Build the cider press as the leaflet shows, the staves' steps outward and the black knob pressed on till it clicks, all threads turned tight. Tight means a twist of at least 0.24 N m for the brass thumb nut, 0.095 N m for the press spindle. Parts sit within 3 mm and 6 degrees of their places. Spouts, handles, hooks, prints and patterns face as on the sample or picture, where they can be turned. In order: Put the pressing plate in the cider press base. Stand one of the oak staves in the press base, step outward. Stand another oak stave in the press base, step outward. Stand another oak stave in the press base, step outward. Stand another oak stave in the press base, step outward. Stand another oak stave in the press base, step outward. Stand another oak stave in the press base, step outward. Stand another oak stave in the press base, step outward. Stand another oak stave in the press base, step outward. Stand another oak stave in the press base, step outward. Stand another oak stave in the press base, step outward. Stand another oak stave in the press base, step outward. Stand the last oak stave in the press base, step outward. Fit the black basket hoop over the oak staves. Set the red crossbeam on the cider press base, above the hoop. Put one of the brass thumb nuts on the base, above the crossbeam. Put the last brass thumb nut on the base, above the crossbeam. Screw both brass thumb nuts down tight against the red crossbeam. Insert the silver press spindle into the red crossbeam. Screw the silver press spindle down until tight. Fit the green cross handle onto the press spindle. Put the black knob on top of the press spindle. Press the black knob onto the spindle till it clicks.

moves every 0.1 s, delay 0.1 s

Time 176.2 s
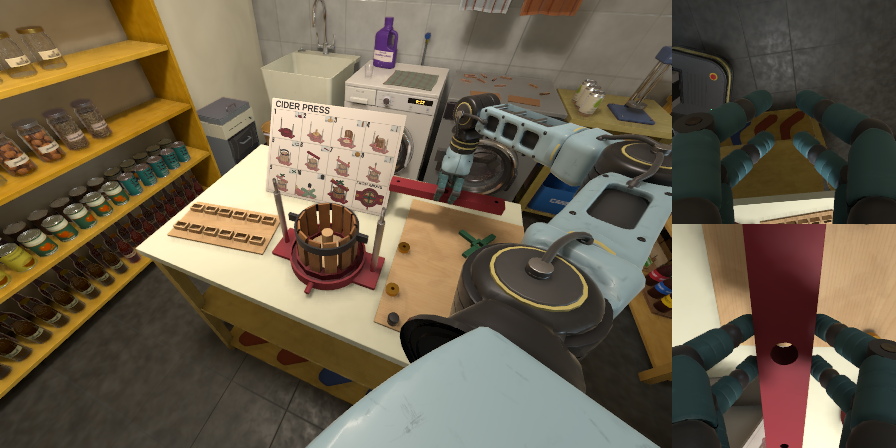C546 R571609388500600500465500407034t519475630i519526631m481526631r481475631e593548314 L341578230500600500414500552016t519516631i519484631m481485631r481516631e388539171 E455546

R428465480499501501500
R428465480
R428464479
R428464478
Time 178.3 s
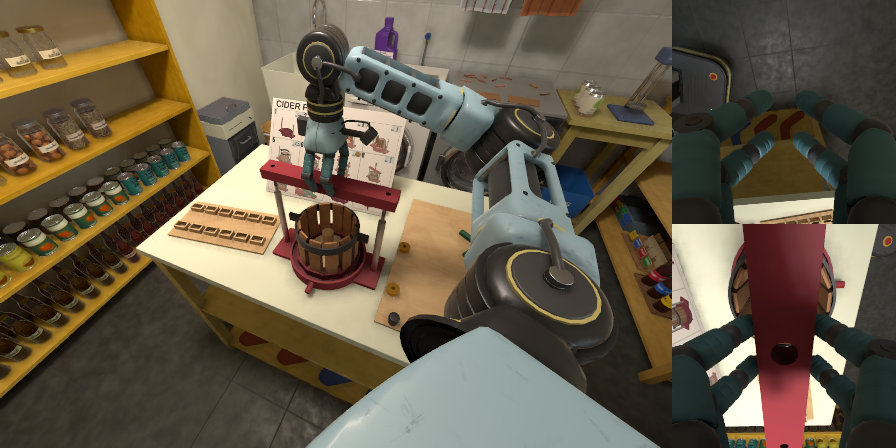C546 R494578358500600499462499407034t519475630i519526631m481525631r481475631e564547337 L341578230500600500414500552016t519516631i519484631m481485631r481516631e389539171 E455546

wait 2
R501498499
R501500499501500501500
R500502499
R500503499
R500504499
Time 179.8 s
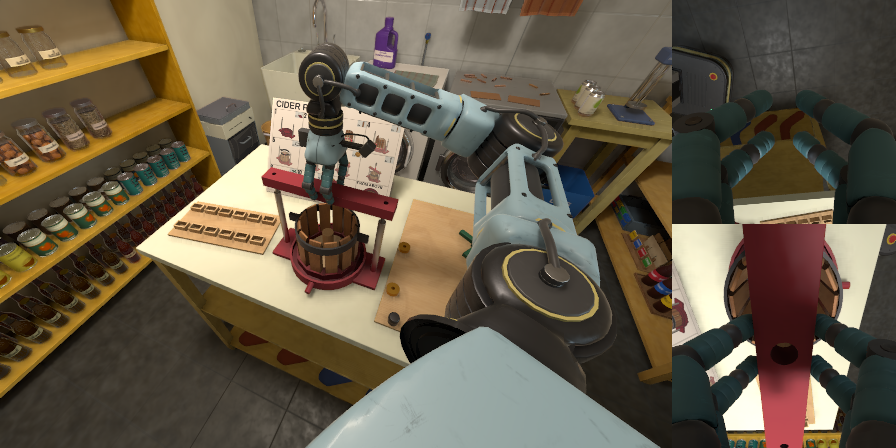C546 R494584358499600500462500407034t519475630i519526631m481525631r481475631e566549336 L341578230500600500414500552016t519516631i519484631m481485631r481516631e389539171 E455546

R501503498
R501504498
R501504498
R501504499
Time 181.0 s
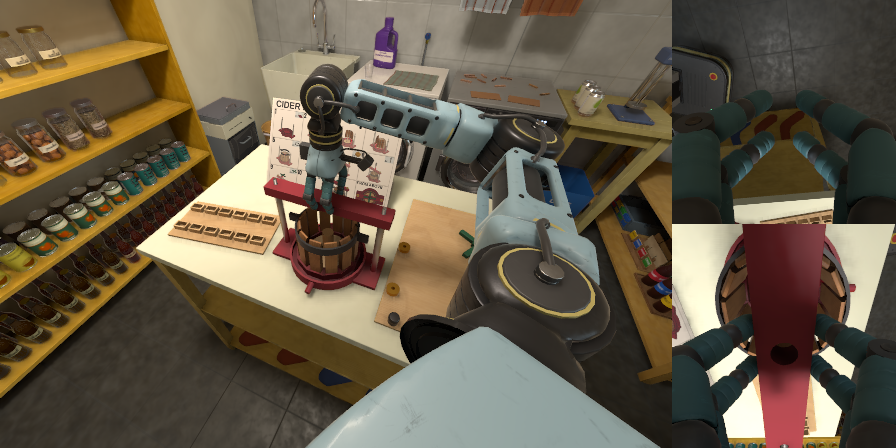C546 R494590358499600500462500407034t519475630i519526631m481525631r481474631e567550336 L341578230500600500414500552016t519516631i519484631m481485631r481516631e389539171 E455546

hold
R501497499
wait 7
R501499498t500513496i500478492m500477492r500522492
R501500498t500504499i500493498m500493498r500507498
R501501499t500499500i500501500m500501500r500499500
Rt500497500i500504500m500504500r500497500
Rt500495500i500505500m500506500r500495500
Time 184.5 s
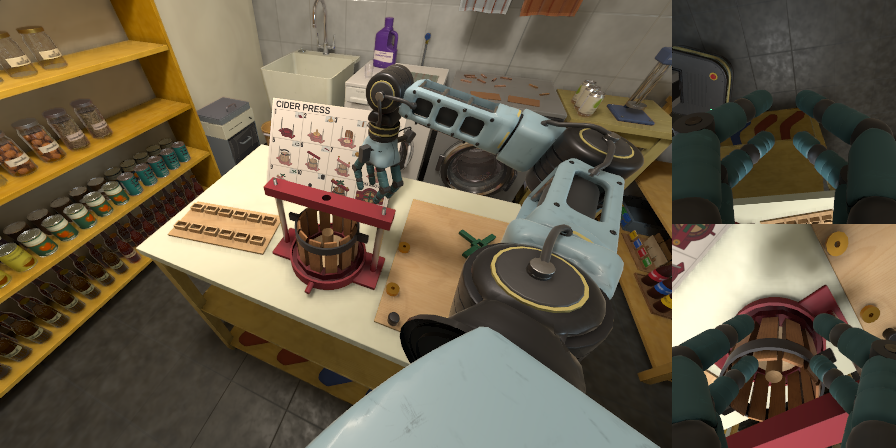C546 R524596371499600500561501421042t518471631i519529631m481529631r481471631e585549323 L341578230500600500414500552016t519516631i519484631m481485631r481516631e389539172 E455546

R548557472501452500500
R543558472501457500500
R536557475500464499500
R524550483500476499500
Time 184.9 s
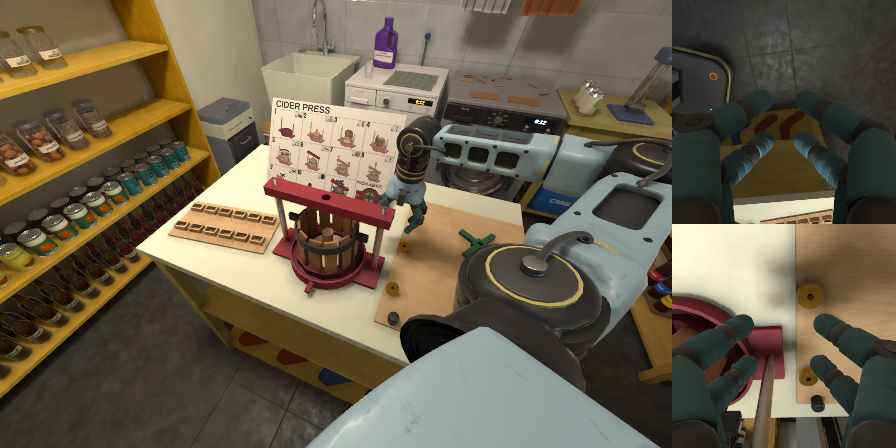C546 R540615363499600500593501464043t518470631i519529631m481529631r481470631e595546311 L341577230500600500414500552016t519516631i519484631m481485631r481516631e388539172 E455546

R514539490500487500500
R506524495500495500500
hold
hold
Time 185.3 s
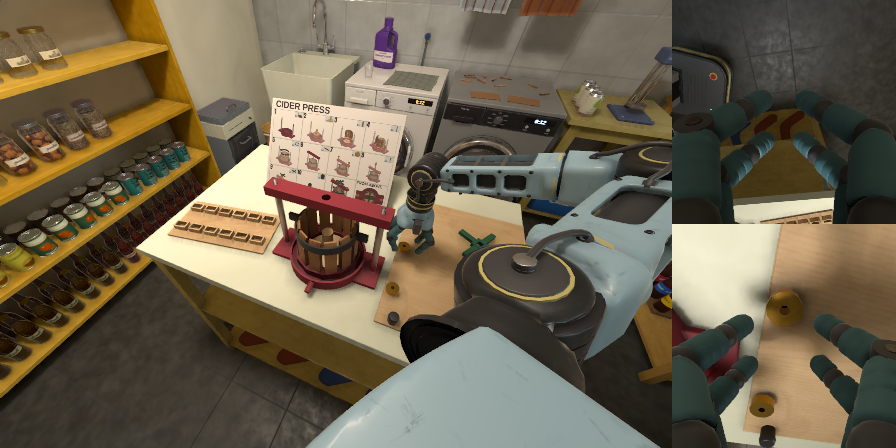C546 R546630359500600500599500485043t518470631i519529631m481529631r481470631e596545309 L341577230500600500414500552016t519516631i519484631m481485631r481516631e388539172 E455546

hold
R501500499
R500506500
R500513500e497506506
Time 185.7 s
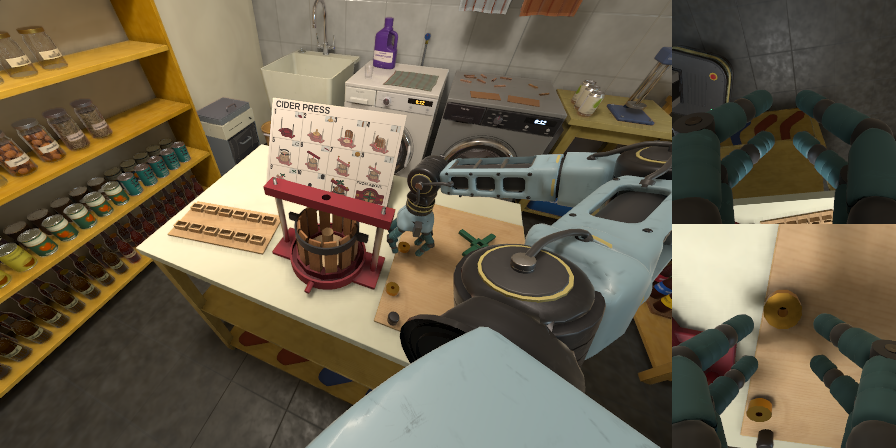C546 R546631359500600500599500485043t518470631i519529631m481529631r481470631e596545309 L341577230500600500414500552016t519516631i519484631m481485631r481516631e388539172 E455546

R500518500
R500518500
R501513499
R501507499
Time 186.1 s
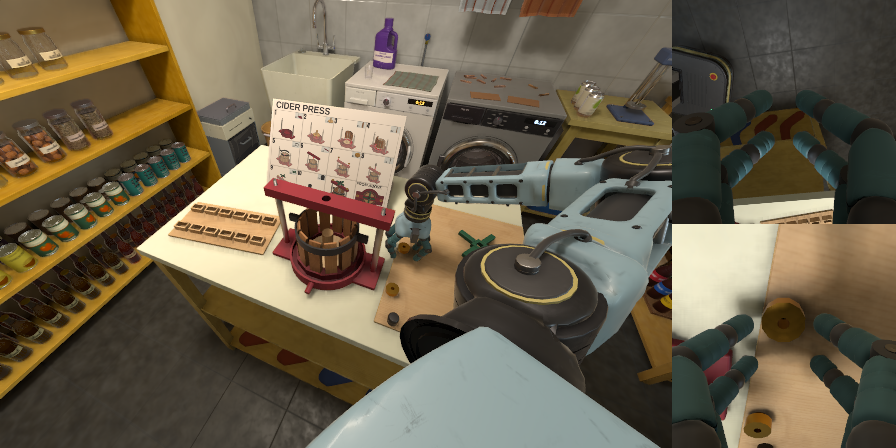C546 R546637359500600500599500485043t518470631i519529631m481529631r481470631e595547311 L341578230500600500414500552016t519516631i519484631m481485631r481516631e388539172 E455546

hold
Rt500506500i500494500m500494500r500506500
Rt500512500i500488500m500488500r500512500
Rt500512500i500488500m500488500r500512500
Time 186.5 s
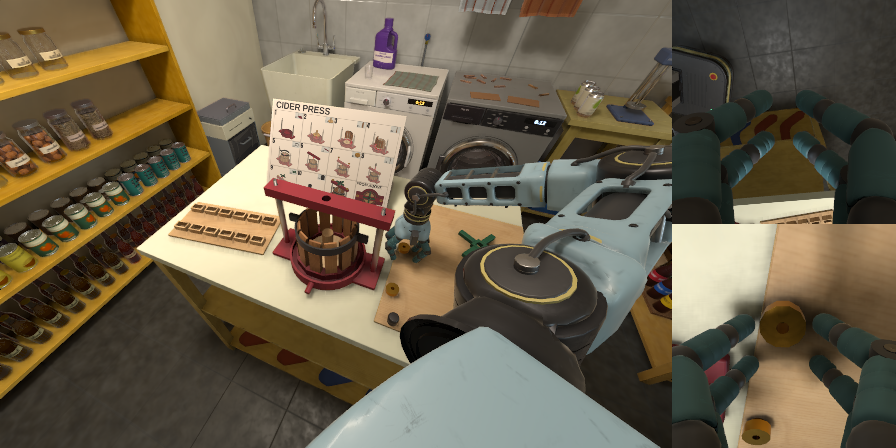C546 R546638359500600500599500485037t518473631i519527631m481527631r481473631e595547312 L341578230500600500414500552016t519516631i519484631m481485631r481516631e388539172 E455546

Rt500511500i500488500m500488500r500512500
Rt500505498i500491497m500492497r500508497
Rt500513494i500476489m500481491r500519491
Rt500522488i500464479m500472482r500528482
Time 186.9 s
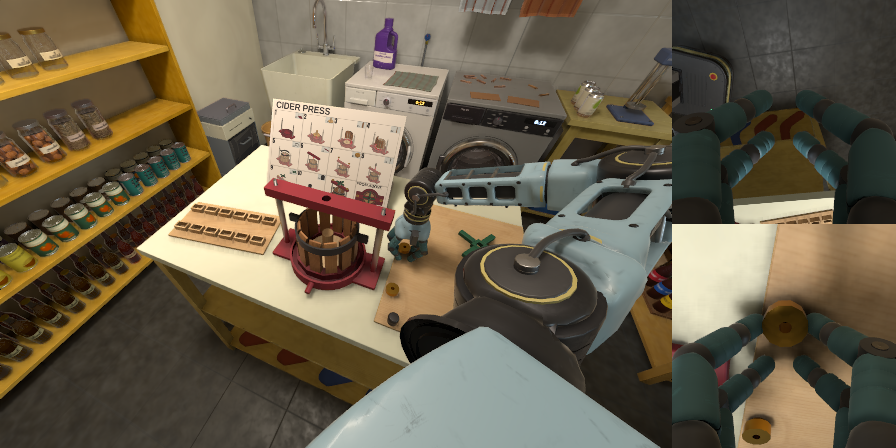C546 R546638359500600500599500485026t518480632i519522632m481514630r481486630e595547312 L341578230500600500414500552016t519516631i519484631m481485631r481516631e388539172 E455546

Rr500524485
Rt500527488i500462479m500479487r500521487
Rm500480488r500520488
Rt500526489
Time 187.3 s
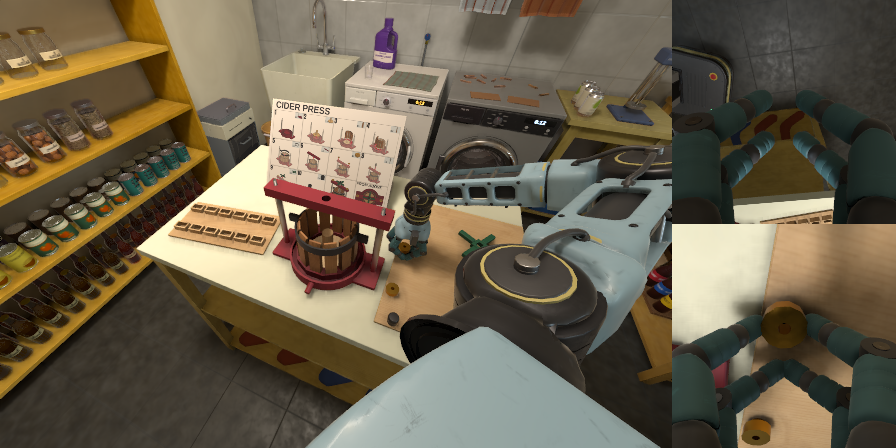C546 R546638359500600500599500485023t518480630i519520631m481505625r481495625e595547312 L341578230500600500414500552016t519516631i519484631m481485631r481516631e388539172 E455546

hold
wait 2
R500486499
R498472501500497500500
R488456508500487500500
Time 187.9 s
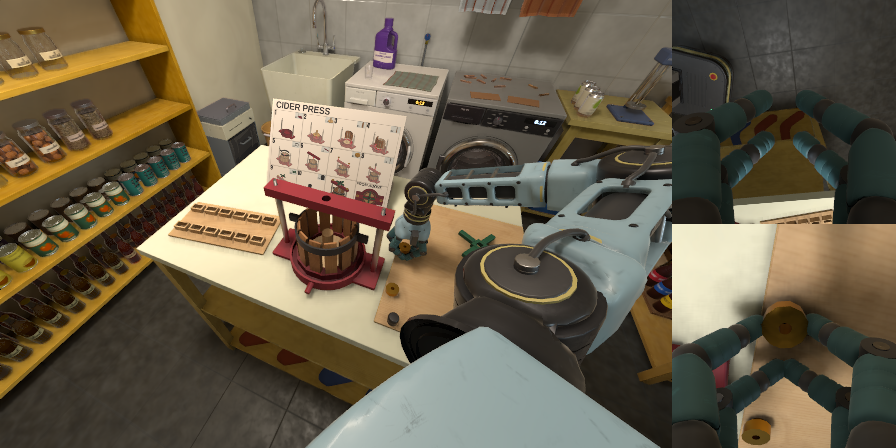C546 R546638359500600500599500485023t518481630i519521631m481505626r481495626e595547311 L341578230500600500414500552016t519516631i519484631m481485631r481516631e388539172 E455546

R476448516500475500500
R461447527500461500500
R451452535500450500500
R444456540500444500500
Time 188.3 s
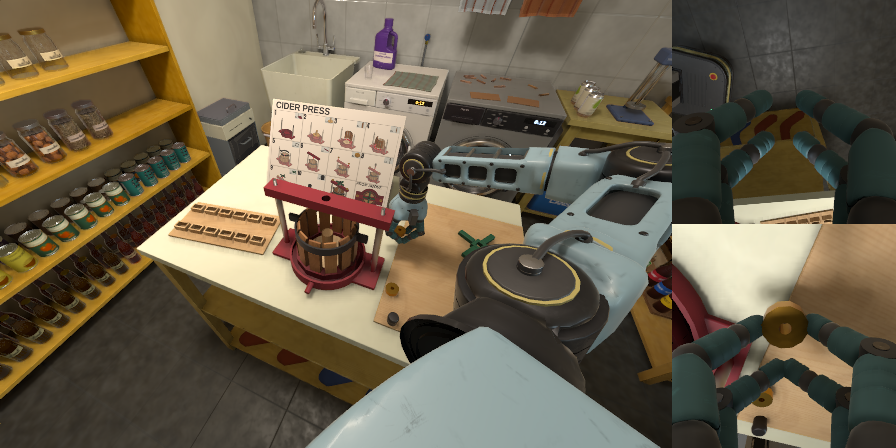C545 R539622363500600500600500507023t518481630i519521631m481505626r481495626e594547313 L341578230500600500414500552016t519516631i519484631m481485631r481516631e388539172 E455546

R441458541500441501500
R441458540501440501500
R440458538501440501500
R439457534501439500500
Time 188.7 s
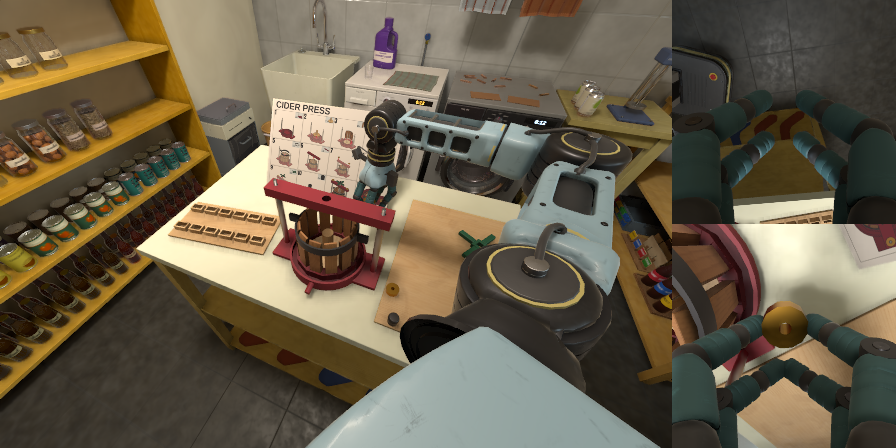C546 R521608377500600499575501566023t518481630i519521631m481505626r481495626e580551328 L341578230500600500414500552016t519516631i519484631m481485631r481516631e389539172 E455546

R437457530501439500500e433497533
R435456522501438500500e430490526 Le500499502
R433456513501438501500
R434458496502441501500
